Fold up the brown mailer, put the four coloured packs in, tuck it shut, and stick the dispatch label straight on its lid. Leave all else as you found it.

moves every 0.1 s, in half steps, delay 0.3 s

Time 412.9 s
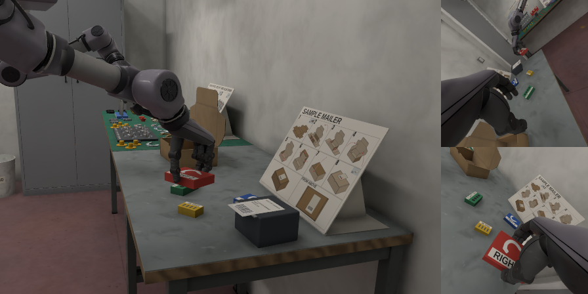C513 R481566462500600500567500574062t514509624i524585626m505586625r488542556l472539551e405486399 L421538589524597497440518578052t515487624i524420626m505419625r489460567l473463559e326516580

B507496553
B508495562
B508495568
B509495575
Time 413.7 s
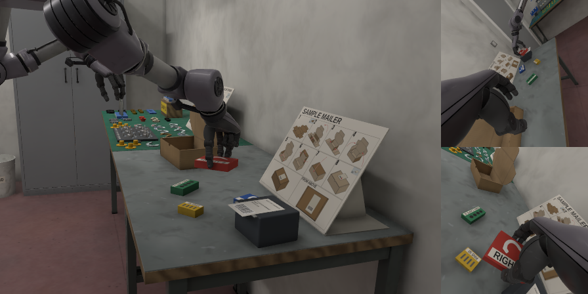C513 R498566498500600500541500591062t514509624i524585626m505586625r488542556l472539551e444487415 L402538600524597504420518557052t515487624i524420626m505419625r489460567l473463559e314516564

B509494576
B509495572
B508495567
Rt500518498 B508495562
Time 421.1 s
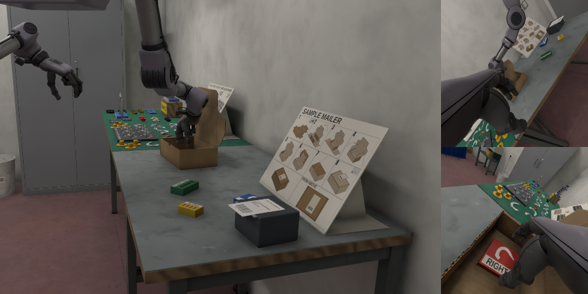C513 R465587645500600501457500590077t515500624i525593626m505593626r489541566l473537559e451514553 L362538605518597516402518504052t515487624i524420626m505419625r489460567l473463559e307516527

R500486500
hold
hold
R526478466495486493500t500499500i500501500m500502500
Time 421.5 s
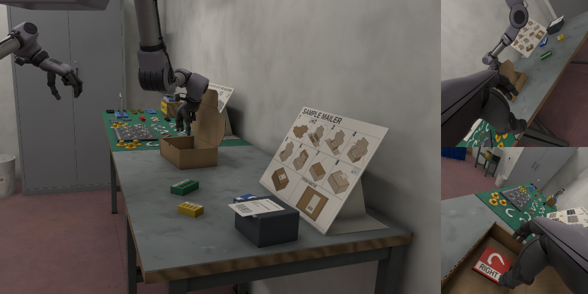C513 R465576645500600501457500590077t515500624i525593626m505593626r489541566l473537559e450516549 L362538605518597516402518504052t515487624i524420626m505419625r489460567l473463559e307516527

R550458429490470484500t500496500i500504500m500505500
R562460407488464484500
R558474402488466486500
R557482396490466488500
R556488394489468490500
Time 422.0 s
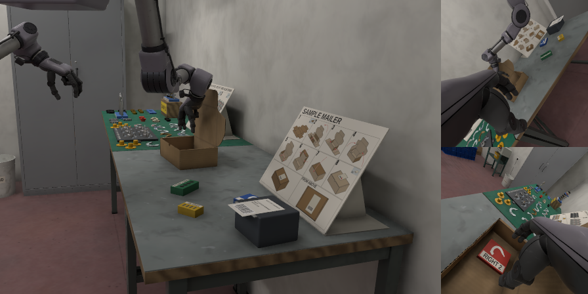C513 R470571637506600498448505585081t515499624i525595626m505595626r489541566l473537559e454517545 L362538605518597516402518504052t515487624i524420626m505419625r489460567l473463559e307516527

R555492396489468492500
R554496393491468494500
R554498391493468495500
R553498387491466494500
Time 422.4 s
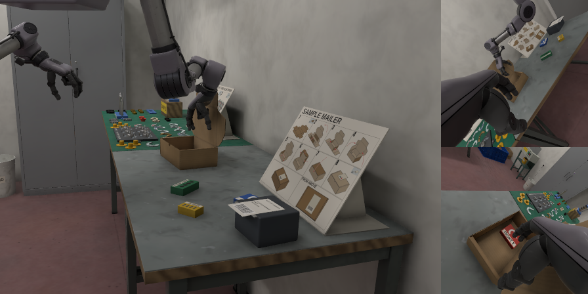C513 R482567618516599494431515571086t515496624i525597626m505598626r489541566l473537559e466519529 L362538605518597516402518504052t515487624i524420626m505419625r489460567l473463559e307516527

R550500391492466497500
R550502391492464499500
R550504389492464501500
R550504389494464501500
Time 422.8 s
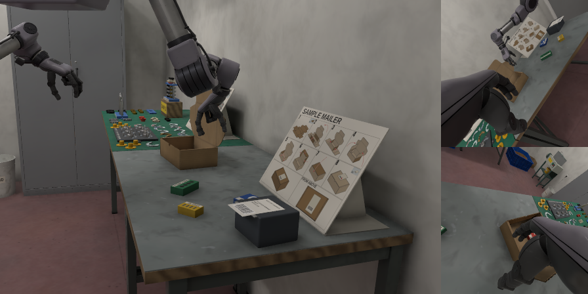C513 R495566592524597493416524549086t515496624i525597626m505598626r489541566l473537559e484512510 L362538605518597516402518504052t515487624i524420626m505419625r489460567l473463559e307516527

R548506388494462501500
R546508388493460503500
R545510388493458507500
R545512388492456509500
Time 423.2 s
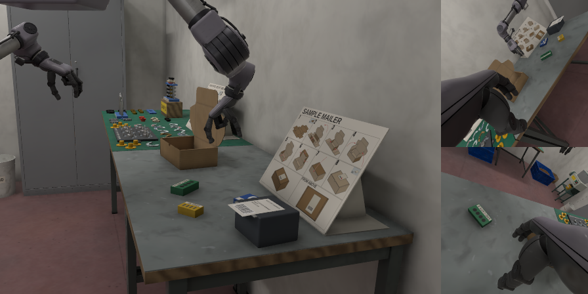C513 R506566569526596495407527524086t515496624i525597626m505598626r489541566l473537559e503494492 L362538605518597516402518504052t515487624i524420626m505419625r489460567l473463559e307516527

R543518387494454511500
R538522391494452513500
R533528394493448515500
R530536402493446519500
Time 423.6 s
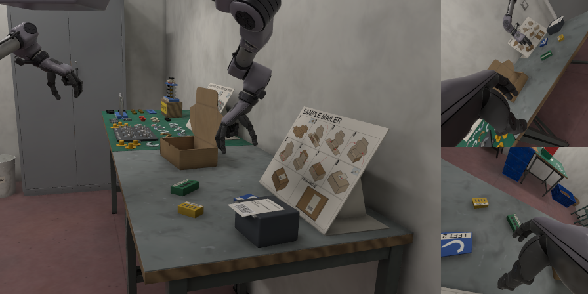C513 R516568544524597499403524492086t515496624i525597626m505598626r489541566l473537559e518469486 L362538605518597516402518504052t515487624i524420626m505419625r489460567l473463559e307516527

R516548424492446523500
R502554452494450525500
R491540478495468517500
hold
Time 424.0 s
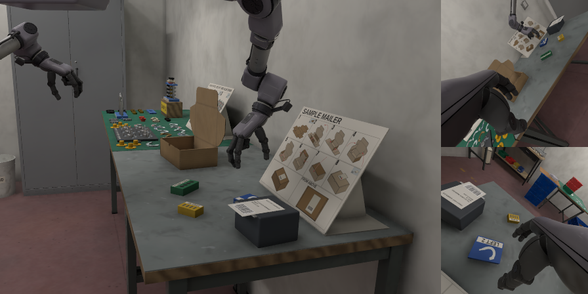C513 R524575522512599502411512455086t515496624i525597626m505598626r489541566l473537559e518465484 L362538605518597516402518504052t515487624i524420626m505419625r489460567l473463559e307516527

hold
hold
hold
hold
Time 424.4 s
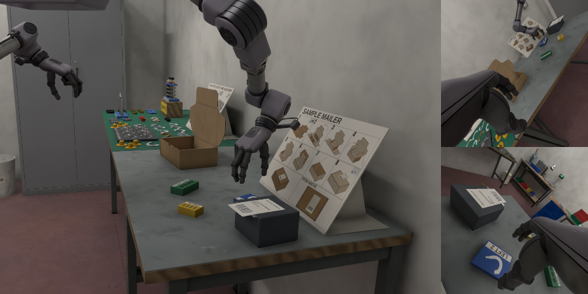C513 R523582515499600501424500435086t515496624i525597626m505598626r489541566l473537559e509482482 L361538605518597516402518504052t515487624i524420626m505419625r489460567l473463559e307516527

hold
R498500502
hold
hold
hold
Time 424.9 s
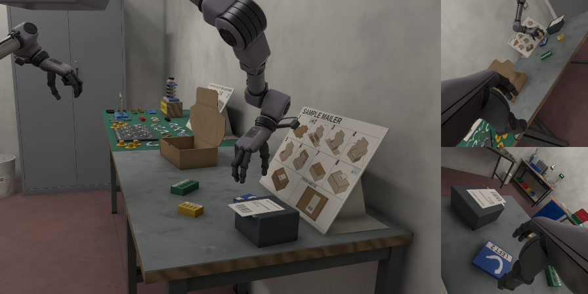C513 R523582515500600500424500435086t515496624i525597626m505598626r489541566l473537559e509482482 L362538605518597516402518504052t515487624i524420626m505419625r489460567l473463559e307516527

R501524494
R502546490500498500500
R500552490
R501548494
R501544496
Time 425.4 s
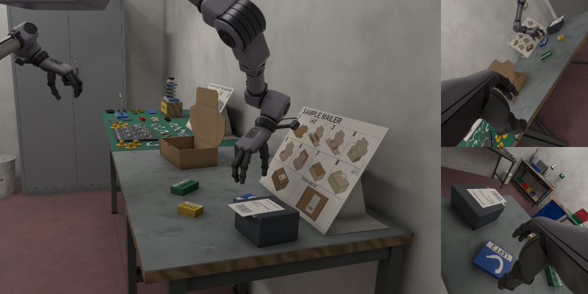C513 R523584515500600500424500435086t515496624i525597626m505598626r489541566l473537559e507484482 L362538605518597516402518504052t515487624i524420626m505419625r489460567l473463559e307516527

R498538498
R500534500
R500532500
R500520500
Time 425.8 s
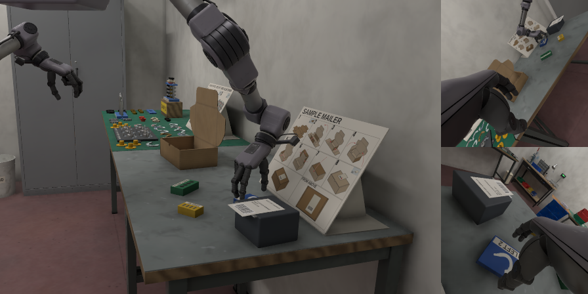C513 R523593514499600500424500434086t515496624i525597626m505598626r489541566l473537559e499495487 L362538605518597516402518504052t515487624i524420626m505419625r489460567l473463559e307516527

hold
hold
R500500500
Rt500503500i500499500m500499500
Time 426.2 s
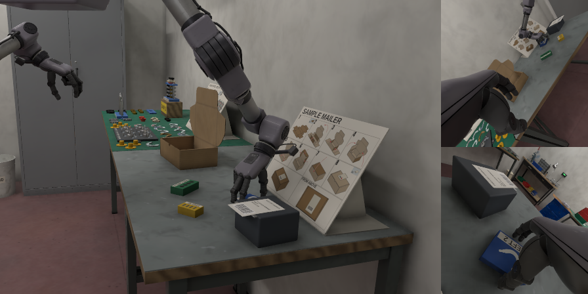C513 R523601513499600500424500434086t515496624i525597626m505598626r489541566l473537559e495501491 L361538605518597516402518504052t515487624i524420626m505419625r489460567l473463559e307516527

Rt500506500i500496500m500495500
Rt500506500
Rt500506500i500496500m500495500
Rt500506500i500496500m500495500
Rt500506500i500496500m500495500
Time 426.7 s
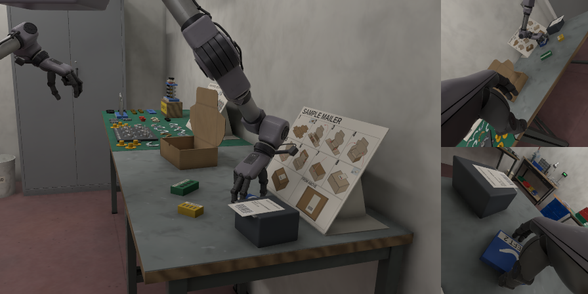C513 R523601513500600500425500434078t515501624i525594626m505595626r489541566l473537559e495501491 L362538605518597516402518504052t515487624i524420626m505419625r489460567l473463559e307516527

Rt500505500i500496500m500495500
Rt500505500i500496500m500495500
Rt500500501i500496500m500500499
Rt500504500i500499500m500498499
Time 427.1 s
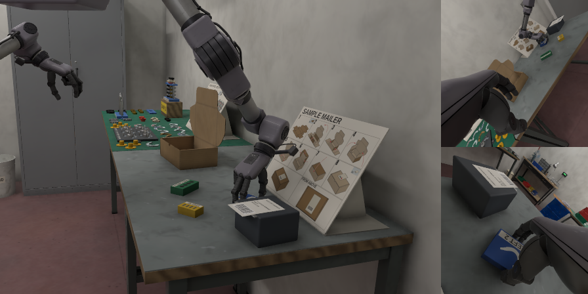C513 R523601513500600500425500434066t515507624i524589626m505589626r489541566l473537559e495501491 L362538605518597516402518504052t515487624i524420626m505419625r489460567l473463559e307516527

Rt501512499i500497500m500495499r500500498l500501498
Rt501519498i500494500m500492499r500500497l500500497
Rt501518498i499492500m500491499r500500497
Rt501518498i499490500m500489499r500500497l500500498
Rr500500497l500500498
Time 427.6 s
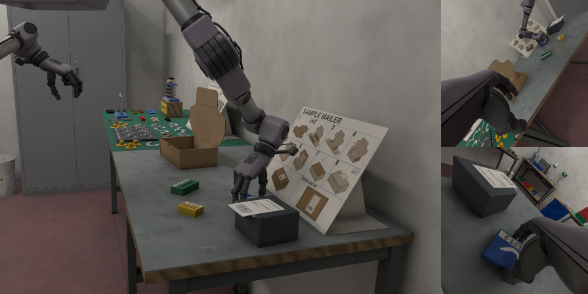C513 R523601513500600500424500434064t515508624i524588625m505588625r489541565l473538559e495501491 L362538605518597516402518504052t515487624i524420626m505419625r489460567l473463559e307516527

Rr500500497l500500498
Rr500501497l500500498
hold
Rr500501497l500501498
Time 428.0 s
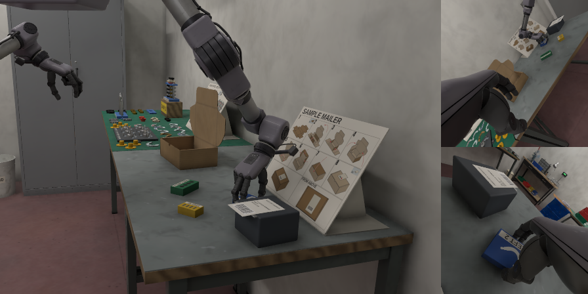C513 R523601513500600500424500434062t515510624i524587626m505587625r489541561l473538555e495501491 L362538605518597516402518504052t515487624i524420626m505419625r489460567l473463559e307516527

hold
R502500498
Rr500501499l500501499
hold
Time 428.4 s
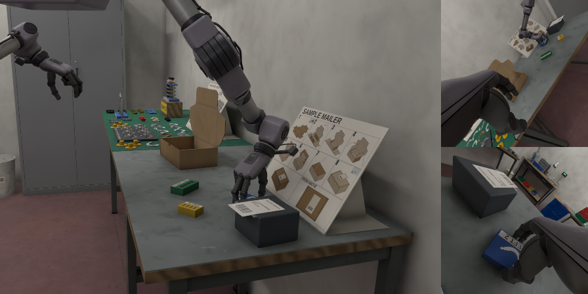C513 R523601513500600500424500434062t515510624i524587626m505587625r488542558l473538554e495501491 L362538605518597516402518504052t515487624i524420626m505419625r489460567l473463559e307516527

hold
R502472500
R502440502500502498500
R500412512501514496500
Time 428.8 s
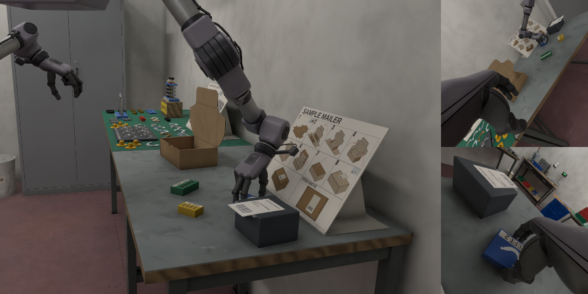C513 R523601513500600500424500434062t515510624i524587626m505587625r488543556l472539552e495501491 L362538605518597516402518504052t515487624i524420626m505419625r489460567l473463559e307516527

R491396531501528494500
R478402559501538492500
R465418581501542492500
R456436598503544494500
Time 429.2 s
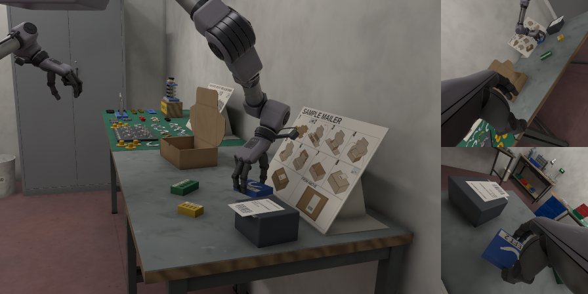C513 R523587515503600500420503440062t515510624i524587626m505587625r488543556l472539552e503490484 L362538605518597516402518504052t515487624i524420626m505419625r489460567l473463559e307516527

R454450606503546494500
R454462612503544496500
R451472614505542497500
R451480618505542497500
